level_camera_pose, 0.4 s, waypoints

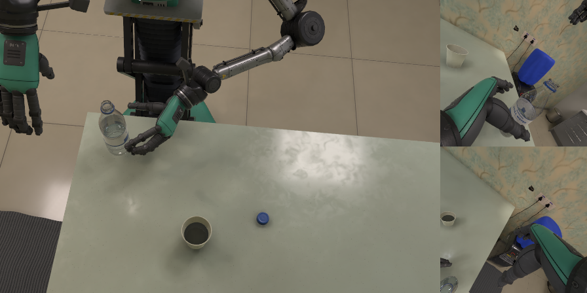R -278 721 440, 0 100 0, -7 0 -100, 96, tips 15 -12 123, 21 106 124, 4 106 125, -13 107 122, -28 104 102. L -159 1005 548, -94 33 -5, -5 3 100, 96, tips 15 12 123, 21 -106 124, 4 -106 126, -13 -107 122, -28 -104 102. Camera 1122, 6 89 44, 100 -6 0
R431680360500600500493500400096t500500500i500500500m500500500r500500500l500500500 L460751387406533495495503600096t500500500i500500500m500500500r500500500l500500500

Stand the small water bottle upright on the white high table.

R430680360 L466745387406533495496503600096
